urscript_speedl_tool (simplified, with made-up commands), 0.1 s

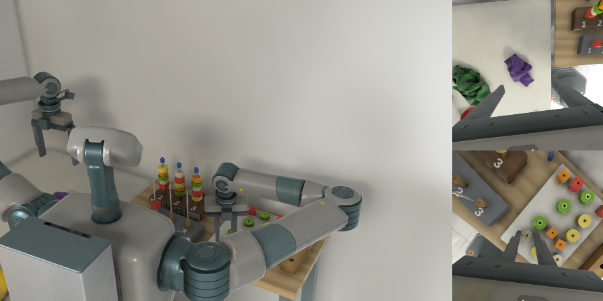R 4 1049 1307, -1 98 17, 100 0 7, 37. L -556 861 1492, 0 100 0, 92 0 -40, 128. Base. Camera 1090, 0 49 87, 100 -1 0

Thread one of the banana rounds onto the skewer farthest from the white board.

right: speedl(in_tool([0.000, -0.001, 0.017, 0.00, 0.00, 0.00]), a=5)
right: rq_move(181)
left: speedl(in_tool([0.000, 0.000, 0.000, 0.00, 0.00, 0.00]), a=5)
left: rq_move(0)
set_base([0.000, 0.000, 0.00])
